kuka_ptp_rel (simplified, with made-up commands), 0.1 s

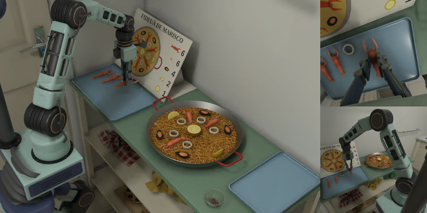R joints -26 27 -1 96 1 56 29, 490 215 865, 1 1 -100, -8 -100 -1, 18. Torso joints 231. Base. Camera -302 -1101 1898, 47 63 -61, 80 -59 0

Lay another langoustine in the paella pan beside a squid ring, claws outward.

PTP_REL {A1 2.03, A2 -0.72, A3 -0.94, A4 0.31, A5 0.72, A6 0.40, A7 -0.44}
GRIP(13.1)
